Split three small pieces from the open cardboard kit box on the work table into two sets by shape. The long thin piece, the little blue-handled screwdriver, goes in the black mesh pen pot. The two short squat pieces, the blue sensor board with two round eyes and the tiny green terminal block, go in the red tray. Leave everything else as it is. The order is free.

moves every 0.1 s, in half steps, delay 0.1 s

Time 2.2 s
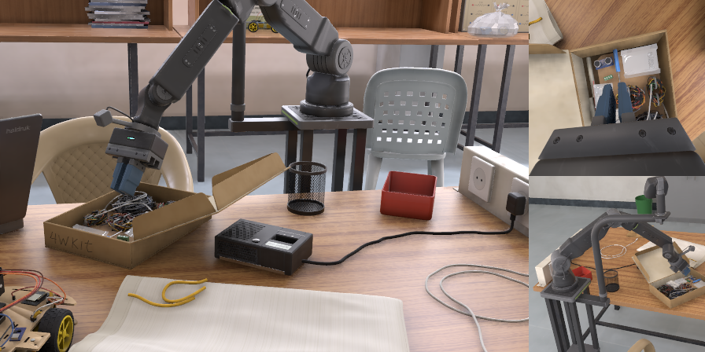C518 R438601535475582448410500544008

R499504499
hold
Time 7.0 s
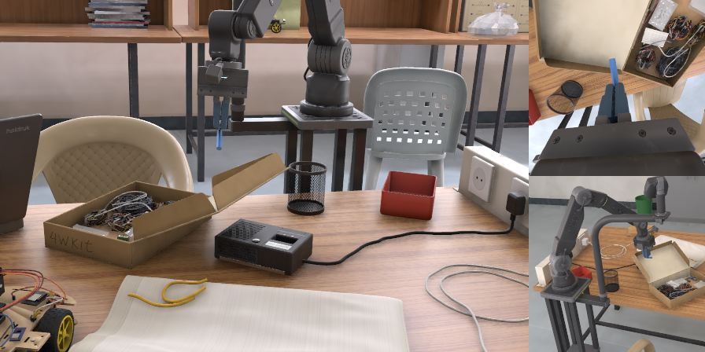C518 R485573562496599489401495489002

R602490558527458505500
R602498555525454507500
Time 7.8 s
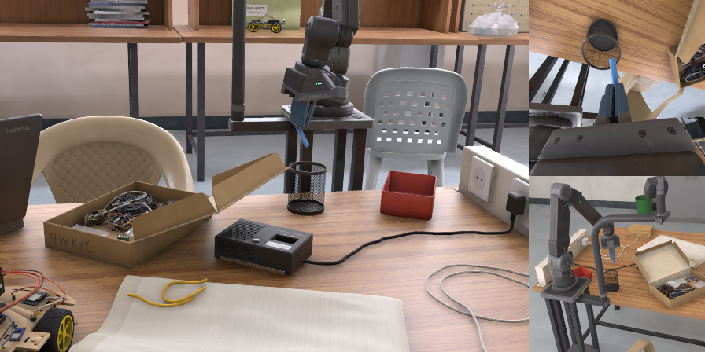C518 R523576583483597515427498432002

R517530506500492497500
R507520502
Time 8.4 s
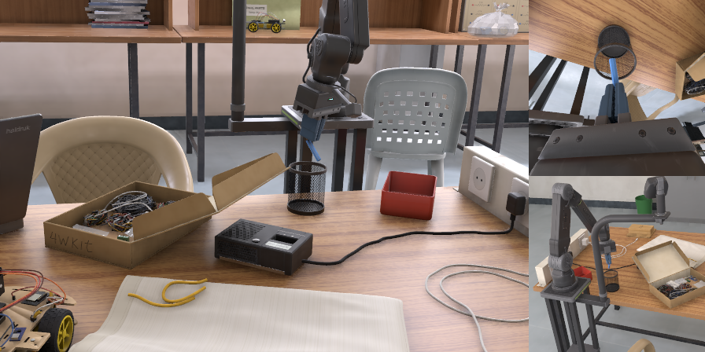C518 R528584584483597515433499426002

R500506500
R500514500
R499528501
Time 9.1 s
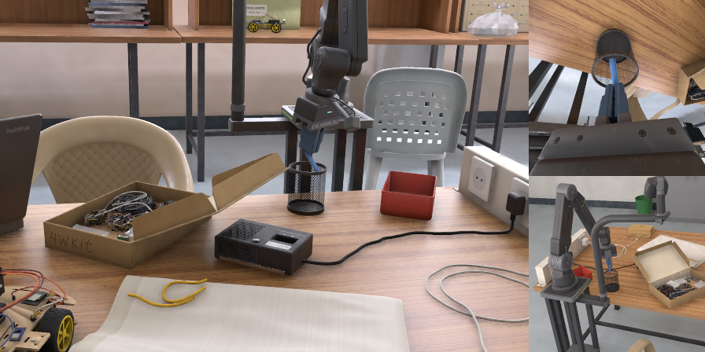C518 R528591584483597515433500426002

R500554500
R500548500
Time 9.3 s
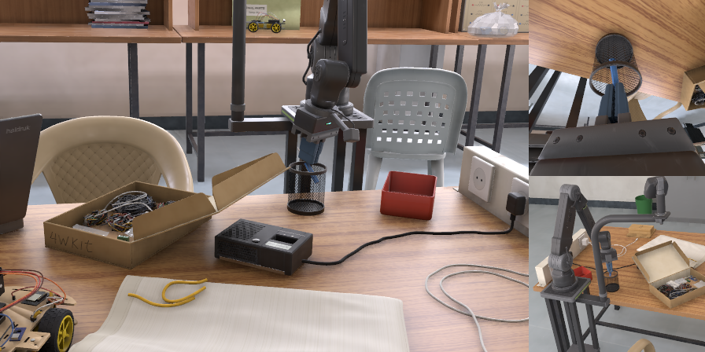C518 R528597584483597515433500426002

R500542500
R500534500
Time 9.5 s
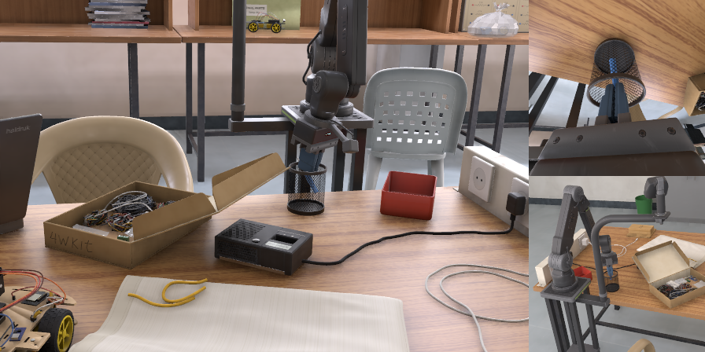C518 R528603584483597515433500426002

R500526500
R500518500
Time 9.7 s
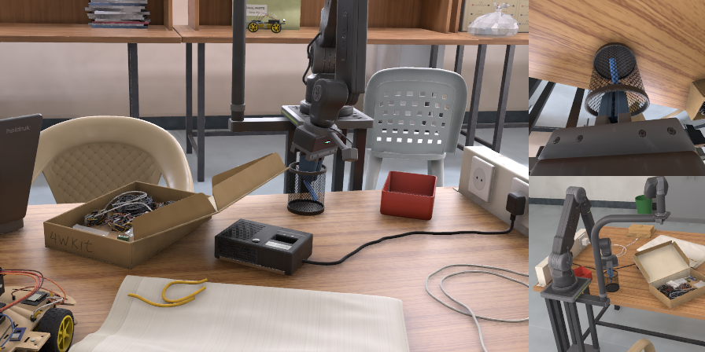C518 R528607584483597515433500426002

R500510500
R500504500
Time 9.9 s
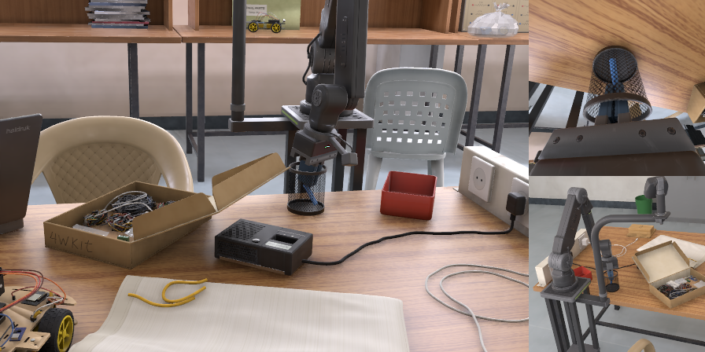C518 R528609584483597515433499426002

hold
R500500500501500499500
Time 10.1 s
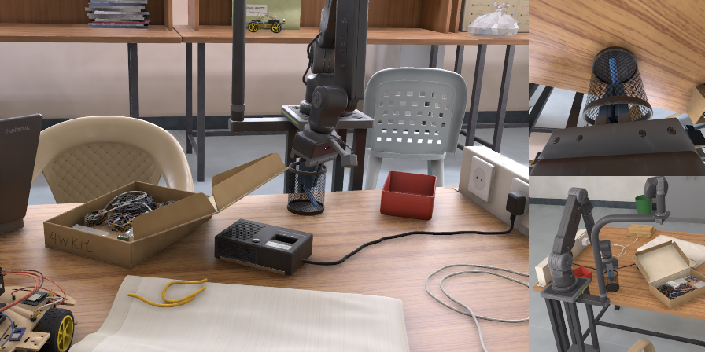C518 R528609584483597515433499426002

hold
hold
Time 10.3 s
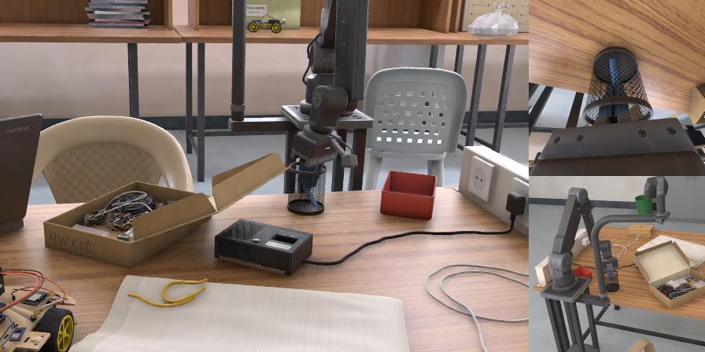C518 R528609584483597515433500426002

hold
R500500500500500500511
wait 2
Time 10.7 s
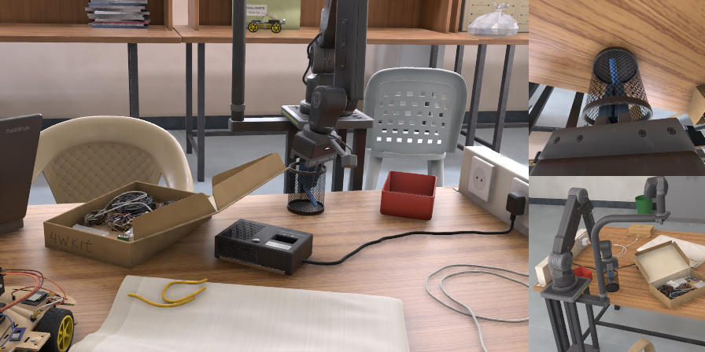C518 R528609584484597515433500426002

hold
hold
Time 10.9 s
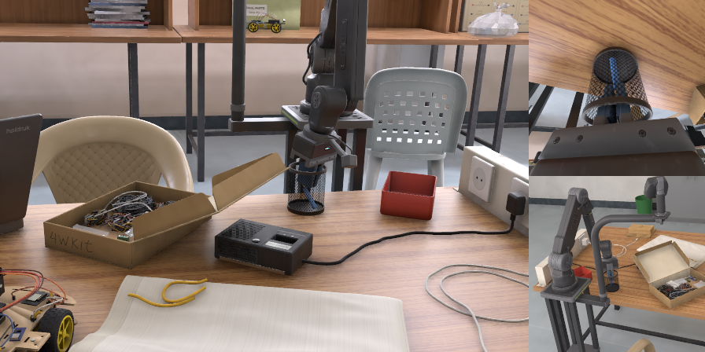C518 R528609584484597515433500426009

hold
R499494501
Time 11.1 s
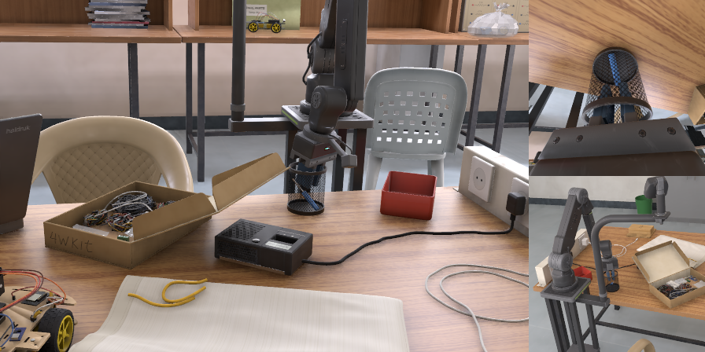C518 R528609584484597515433500426013

R499482501
R500464500
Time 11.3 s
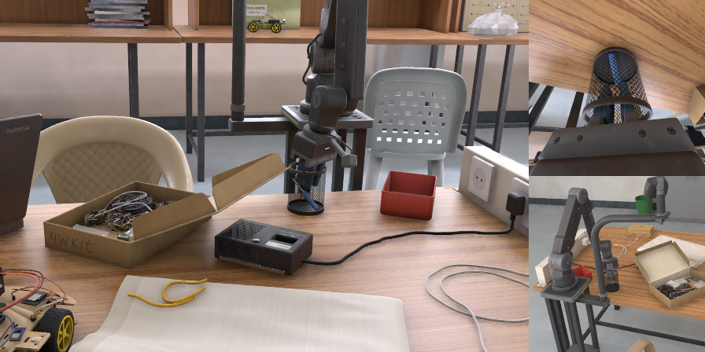C518 R528609584484597515433500426013

R501450499
R500448500
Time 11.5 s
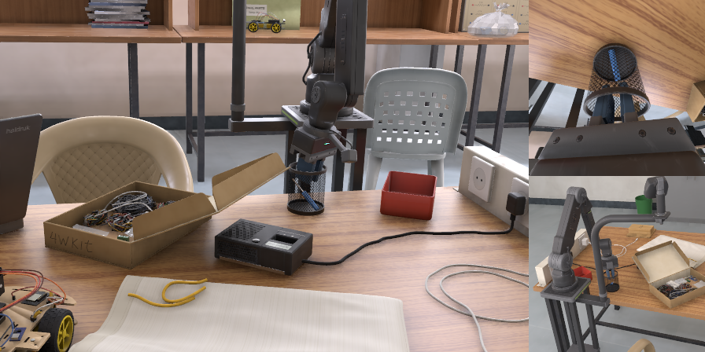C518 R528605584484597515433500426013

R500458500
R500474500
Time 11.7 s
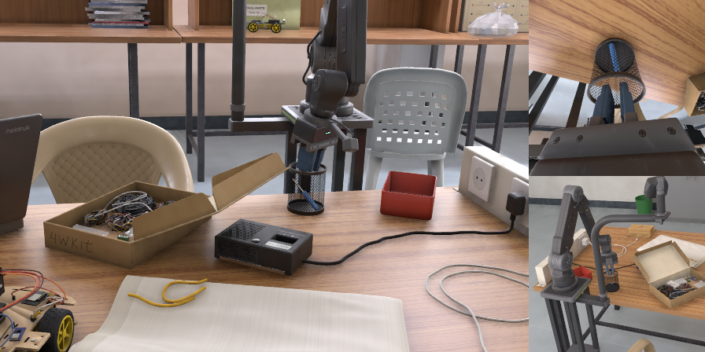C518 R528600584484597515433500426013

R500488500
hold
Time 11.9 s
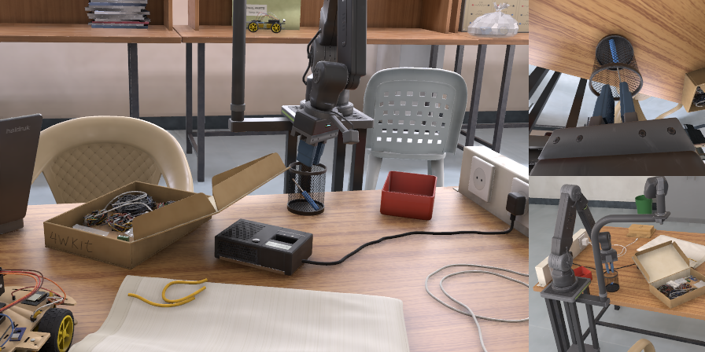C518 R528597584484598515433500426013

hold
hold
R497488497499502501539
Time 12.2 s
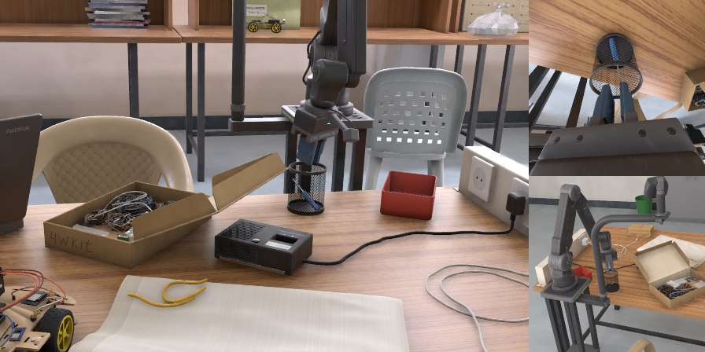C518 R528596584484597515433500426013

R492474494496508501500
R475456488491518502500
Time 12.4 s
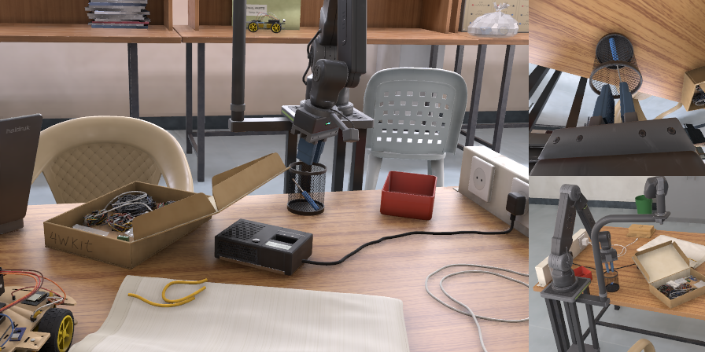C518 R527595584483597515432500426013

R457444480489530502500
R438444468483542499500
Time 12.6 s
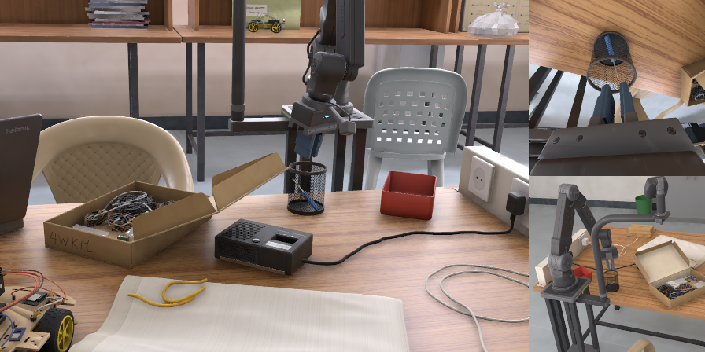C518 R524590582484598513426496432015

R421452459480552499500
R409466451479554498500
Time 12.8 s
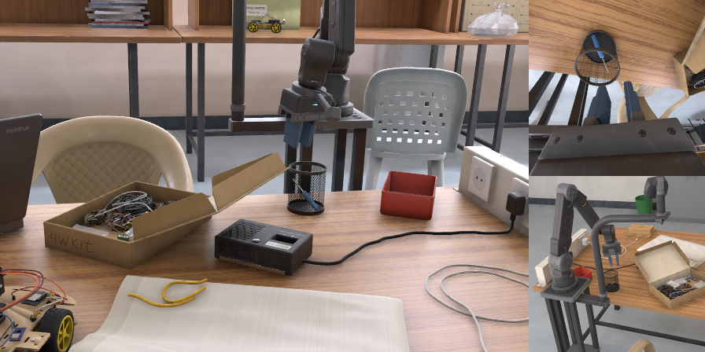C518 R517584579486599508416493446033

R403478445479552498500
R401490439478550496500
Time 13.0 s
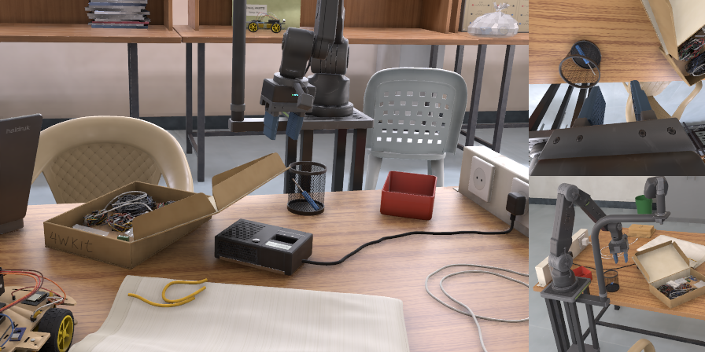C518 R510581575488599505409491459046

R401498436478546496500
R401504434477542499500
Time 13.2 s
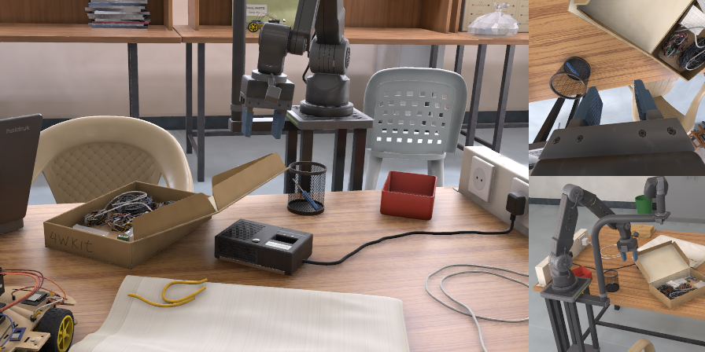C518 R500580569490599499403490478052

R402508432477538499500
R404512431477536499500
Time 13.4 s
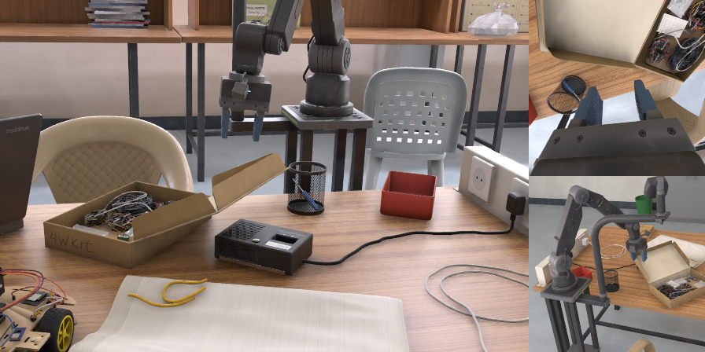C518 R489580562490599493401490494052

R404516428476534500500
R405520427476532500500
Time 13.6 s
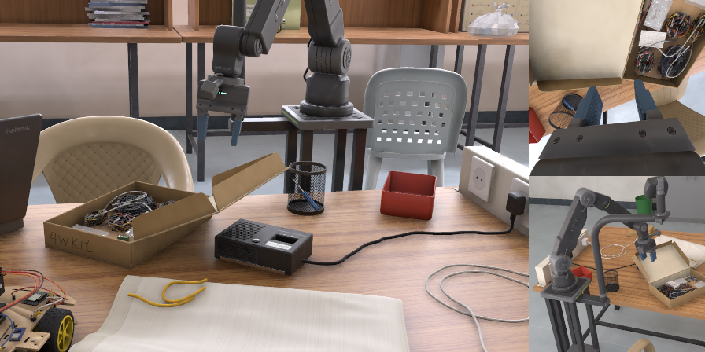C518 R477581553489598484401491511052

R408524427476530500500
R412530426476528500500
